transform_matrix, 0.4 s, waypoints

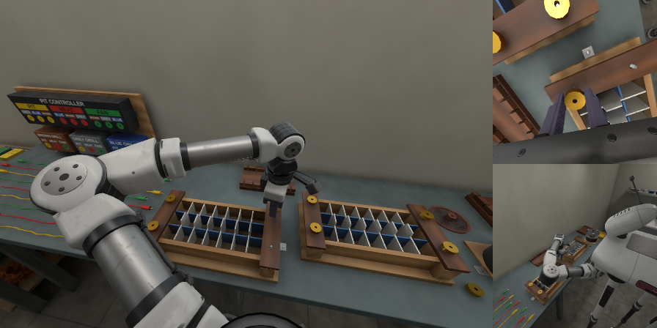R 601 0 976, 0 0 -100, -98 17 0, 29. Base. Camera 254 16 1409, 77 15 -63, 19 -98 0
matrix: -0.173 -0.985 -0.001 0.601 -0.985 0.173 0.002 0.000 -0.001 0.001 -1.000 0.976; gripper: 0.029
base: 0.000 0.000 0.000

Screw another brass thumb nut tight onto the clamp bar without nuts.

matrix: -0.174 -0.985 0.000 0.601 -0.985 0.174 0.001 0.001 -0.001 0.001 -1.000 0.960; gripper: 0.000
base: 0.000 -0.001 0.000
